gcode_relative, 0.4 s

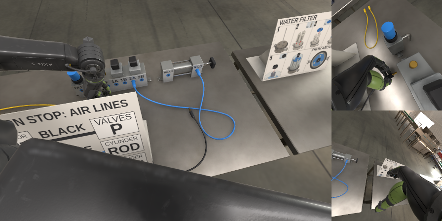R 365 -330 486, 0 0 -100, 100 0 0, 96, tips 15 -12 123, 21 106 124, 4 106 125, -13 107 122, -28 104 102. L 376 333 59, 28 -23 -93, 43 -84 34, 9, tips 15 -35 124, 23 -59 125, 5 -59 125, -10 -43 56, -22 -42 50. Base. Head 12 62. Camera 85 13 564, 46 10 -88, 21 -98 0

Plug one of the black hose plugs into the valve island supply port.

T1 G91 G1 X-0.4 Y-0.3 Z0.1
T2 G91 G1 X0.1 Y-0.4 Z-2.1 A0.0 B0.0 C0.0 S0.0
